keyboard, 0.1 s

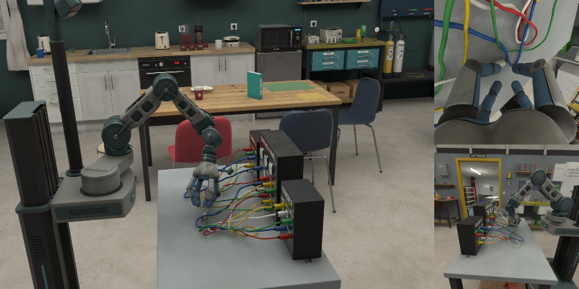R -85 799 1511, -18 82 -54, -85 -41 -33, 37, tips 0 -28 157, 28 0 158, 0 28 158, -28 0 158. Base. Camera 862, -1 35 94, 100 3 0

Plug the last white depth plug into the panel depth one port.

> d3 f9 s1 x1
